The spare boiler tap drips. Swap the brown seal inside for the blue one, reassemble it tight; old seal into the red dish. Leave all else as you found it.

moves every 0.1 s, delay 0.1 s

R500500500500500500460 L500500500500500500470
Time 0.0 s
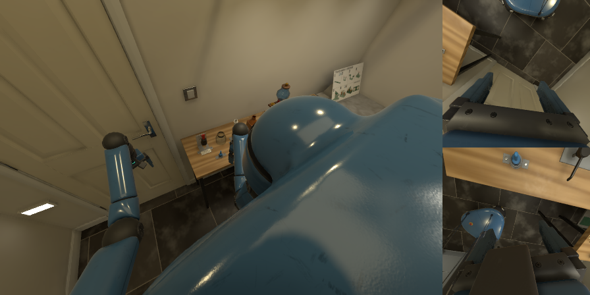C552 R524686375500600500567500575094e525652299 L403663339500600500433500425094e430622265

R493499494501503500460 L499501496500508500500
R482499484502509500460 L496502491500520500500
R473499475502513501500 L493505484500533500500
R467498471501515501500 L491506479500544500500
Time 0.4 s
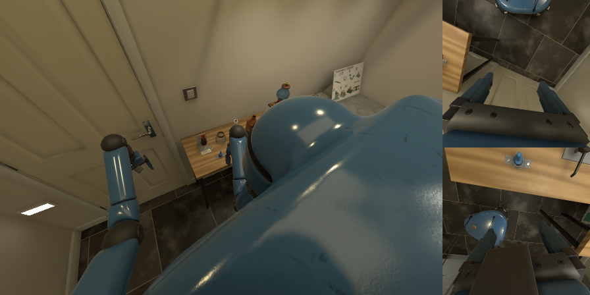C552 R518686371500600502573499568085e525652295 L402664336500600500419500441090e430623264

R465498469501517501465 L490507476500550500500
R465498469501517502500 L490507476500552500500
R465498470500517502500 L490507477500552500500
R465499470500517502500 L491507477500552500500
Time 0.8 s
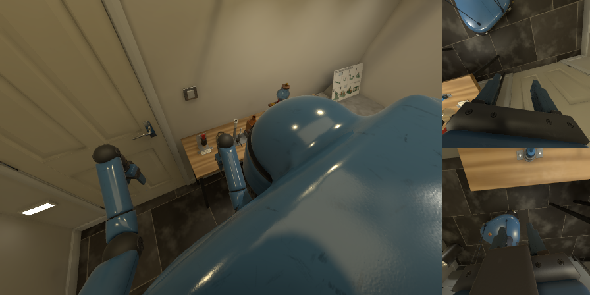C552 R501685356499600504589499545043e525654283 L397667325500600500403500522064e429631255

R465499469500517502500 L490508477500552500500
R465499469499517502500 L490508477500552500500
R469498472499515502500 L490507477500552501500
R474499477499512502500 L490507477501552502500
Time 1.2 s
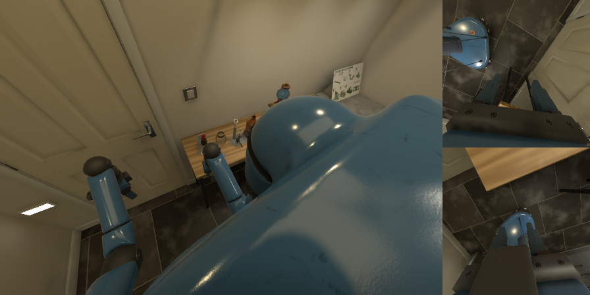C552 R486685343498600504598501521043e528654278 L392670315500600501447499585064e428636247

R483499485499508502500 L490507477501551501500
R493500494 L490507477500552501500
R499500499 L490507478500552502500
L491507478500550502500
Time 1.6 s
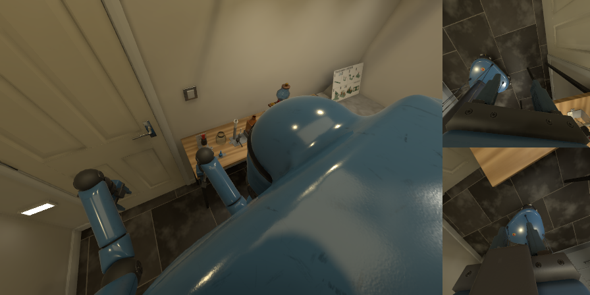C552 R482685339497600504599502514043e528654277 L388673306499600502514498599064e429640242

R500500500500500500500 L492506481499543501500
L494505485499532501500
L497503491500519501500
L499501497500508500500
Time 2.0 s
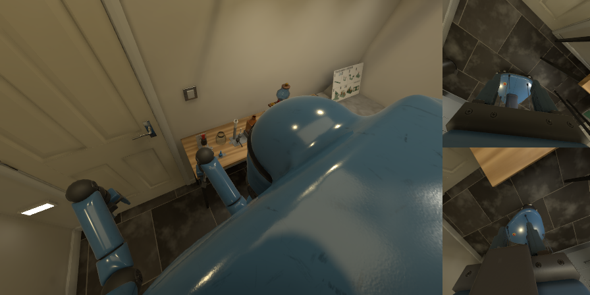C552 R482685339497600504599502514043e528654277 L385676298499600502565499576064e429643236

hold
hold
hold
B502497497
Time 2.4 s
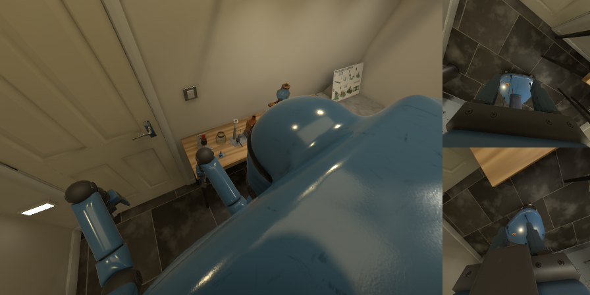C552 R482685339497600504599502514043e528654277 L385676298499600502568499573064e429643235

B506490489
B511480479
L501500504 B516469469
B520460460
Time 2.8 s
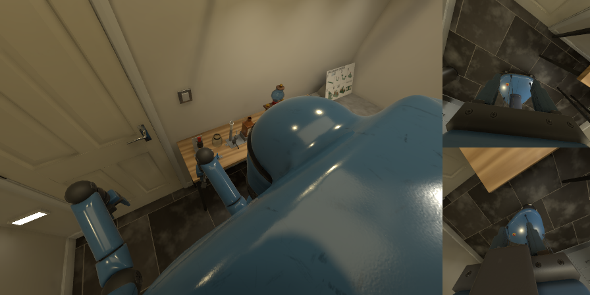C552 R482684341497600504599502514043e529654280 L385676299499600503568498573064e430643238

B524453453
B526447447
B527444443
B528442441
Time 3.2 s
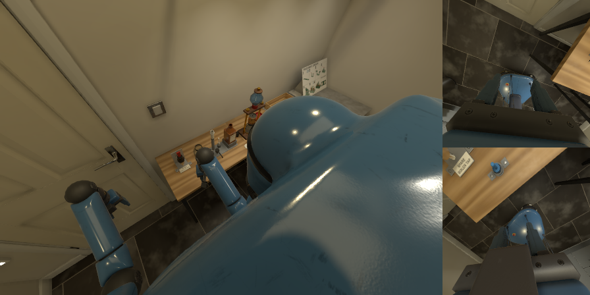C552 R482685339497600504599502514043e529654277 L385676298499600502568499573064e430643235

B528443441
B527444443
B525448447
R501499499 B523454452
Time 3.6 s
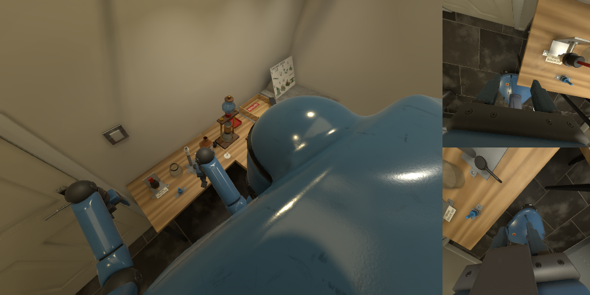C552 R482685339497600503599502514043e529653276 L385676298499600502568499573064e429643234

B520461460
B516470468
B511479478
B505490488
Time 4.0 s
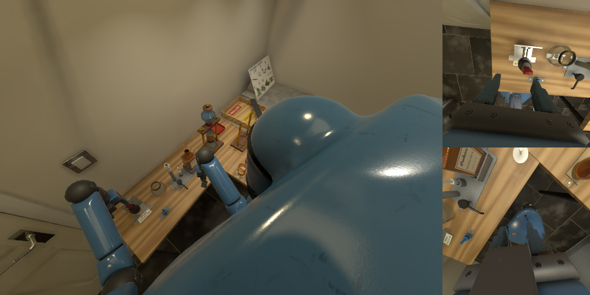C553 R481685338497600503599503514043e528653275 L385676297499600501568500573064e429643233

hold
hold
hold
hold
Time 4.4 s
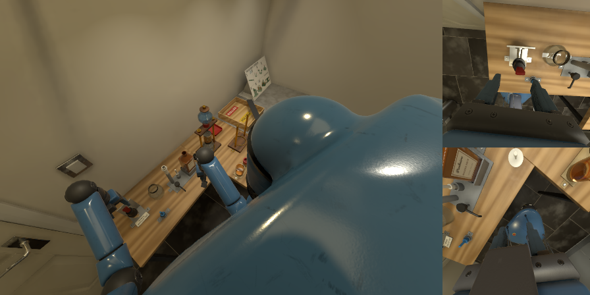C552 R482684340497600504599502514043e529654278 L385676299499600502568499573064e429643236

hold
hold
hold
hold
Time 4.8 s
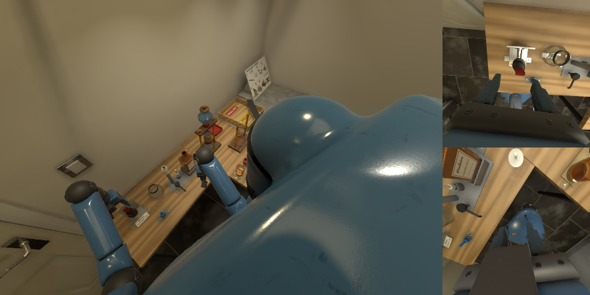C552 R482685339497600504599502514043e528653276 L385676298499600502568499573064e429643234

hold
hold
L500510505499500500500
L500522510498500499500
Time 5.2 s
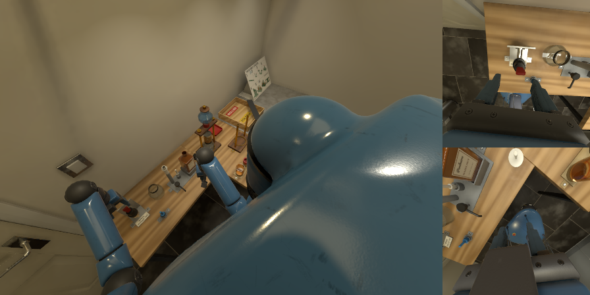C552 R482684340497600504599502514043e529654278 L385678299499600501568500573064e429643236

L500528509
L499530505
L500531501500501500500
L500530499
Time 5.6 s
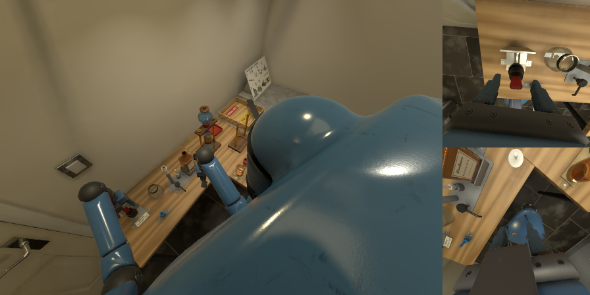C552 R482685339497600504599502514043e528654277 L385691301500600500568500573064e429643236

L500526499
L500521500
L500512500
L501504500
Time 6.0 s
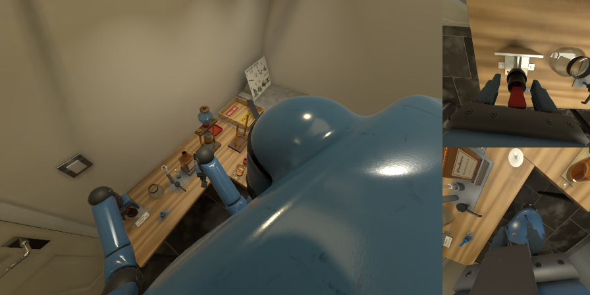C552 R482685339497600504599502514043e528654277 L385700301500600500568500573064e430643236

hold
hold
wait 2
L500500500500500500460
L500500500500500500460
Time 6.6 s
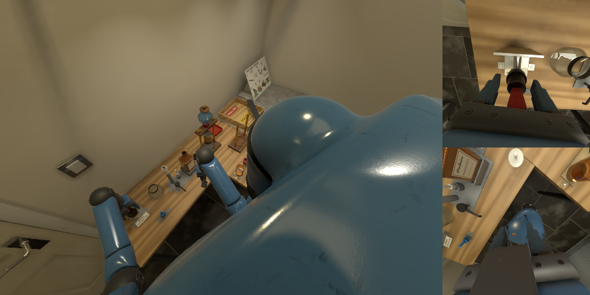C552 R482685339497600504599502514043e528654277 L385700301500600500568500573064e430643235

L500499500500500500460
L500499500500500500460
L500500500500500500473
hold
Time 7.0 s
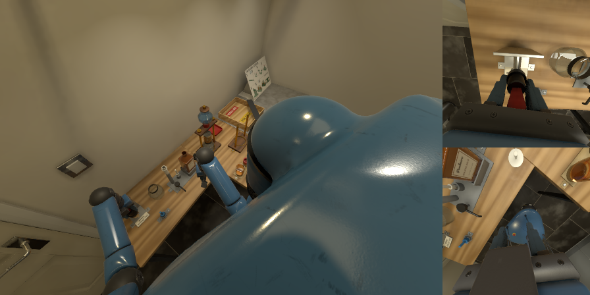C552 R482685339497600504599502514043e528654277 L385700301500600500568500573033e430643235

hold
hold
L500500500500494500500
L499500500500482500500
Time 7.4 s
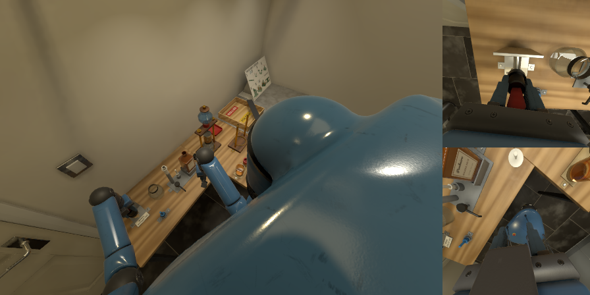C552 R482685339497600504599502514043e528654277 L385700301500600500568500574033e430643235

L499500500500467500500
L499500500500454500500
L499500500500447500500
L499500500500445500500
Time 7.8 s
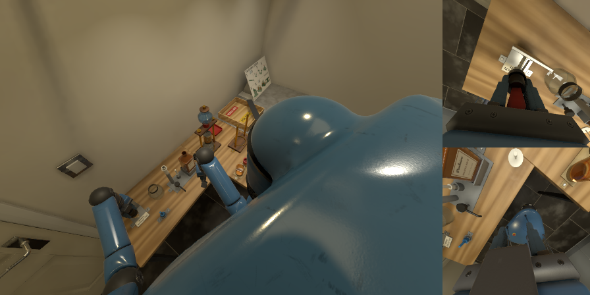C552 R482685339497600504599502514043e528654277 L385700301500600500509500600033e430643235

L499500500500445500500
L499500500500445500500
L499500499500445500500
L499500499500445500500
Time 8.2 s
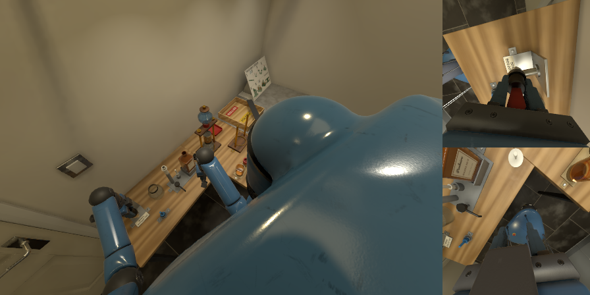C552 R482685339497600504599502514043e528654277 L385700301500600500432500574033e430643235

L499500499500445500500
L500500499500445500500
L500500499500445500500
L500500499500445500500
